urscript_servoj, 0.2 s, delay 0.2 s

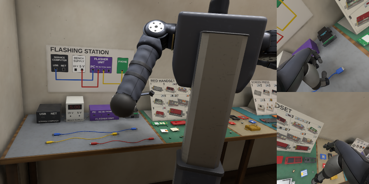R joints 70 44 -76 125 -138 89 -104, 492 -130 1116, 0 0 -100, 100 0 0, 96, tips 15 -12 123, 21 106 124, 4 106 125, -13 107 122, -28 104 102. L joints -43 12 13 130 -1 -57 31, 276 349 886, 0 0 -100, -89 -46 0, 15, tips 17 -26 106, 17 -69 108, 6 -43 74, -10 -40 66, -21 -39 60. Torso joints 852. Base. Camera -783 142 1341, 95 15 -27, 18 -98 8
servoj([1.2278, 0.7744, -1.3288, 2.1850, -2.4003, 1.5604, -1.8135]) # right
rq_move(0) # right
set_thumb([0.015, -0.012, 0.123]) # right
set_index([0.021, 0.106, 0.124]) # right
set_middle([0.004, 0.106, 0.125]) # right
set_ring([-0.013, 0.107, 0.122]) # right
set_little([-0.028, 0.104, 0.102]) # right
servoj([-0.7420, 0.2101, 0.2254, 2.2772, -0.0117, -0.9916, 0.5410]) # left
rq_move(214) # left
set_thumb([0.017, -0.026, 0.106]) # left
set_index([0.017, -0.069, 0.108]) # left
set_middle([0.006, -0.043, 0.074]) # left
set_ring([-0.010, -0.040, 0.066]) # left
set_little([-0.021, -0.039, 0.060]) # left
set_torso([0.852])
set_base([0.000, 0.000, 0.0000])

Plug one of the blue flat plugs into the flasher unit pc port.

servoj([1.2295, 0.7737, -1.3278, 2.1849, -2.3980, 1.5622, -1.8136]) # right
servoj([-0.7175, 0.2296, 0.1177, 2.1988, -0.1360, -0.9541, 0.6749]) # left
rq_move(215) # left
set_thumb([0.017, -0.025, 0.106]) # left
set_index([0.017, -0.068, 0.108]) # left
set_middle([0.006, -0.044, 0.074]) # left
set_torso([0.851])
set_base([0.000, 0.000, -0.0002])
